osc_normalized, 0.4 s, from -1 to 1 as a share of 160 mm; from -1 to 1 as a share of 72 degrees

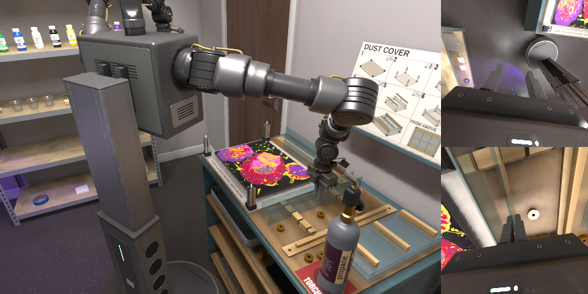R 367 -521 898, 0 0 -100, -50 -87 0, 4. L 451 301 1304, 0 0 -100, -60 -80 0, 50. Base. Camera -528 -733 1588, 70 53 -48, 58 -81 -3

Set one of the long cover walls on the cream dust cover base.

[0.001, -0.002, 0.092, 0.000, 0.000, 0.000, 1.00, 0.000, 0.000, 0.000, 0.000, 0.000, 0.000, 0.09, 0.000, 0.000, 0.000]
